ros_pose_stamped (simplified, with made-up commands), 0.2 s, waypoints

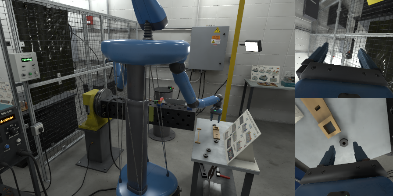R 536 -445 66, 0 0 -100, 8 100 0, 57. L 346 676 551, 46 78 -42, -86 50 0, 94. Base. Camera -1107 -709 791, 81 50 -31, 53 -85 1
right_pose: {position: {x: 0.5361, y: -0.4449, z: 0.0664}, orientation: {x: -0.041, y: -0.999, z: 0.002, w: 0.001}}
right_gripper: {position: 0.0571}
left_pose: {position: {x: 0.3457, y: 0.6764, z: 0.5509}, orientation: {x: -0.420, y: 0.731, z: 0.267, w: 0.467}}
left_gripper: {position: 0.0940}
base: {forward: 0.0000, left: 0.0000, turn_left: 0.000}

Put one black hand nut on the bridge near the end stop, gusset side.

right_pose: {position: {x: 0.5376, y: -0.4452, z: 0.0461}, orientation: {x: -0.041, y: -0.999, z: 0.002, w: -0.002}}
left_pose: {position: {x: 0.3460, y: 0.6766, z: 0.5504}, orientation: {x: -0.420, y: 0.731, z: 0.267, w: 0.467}}
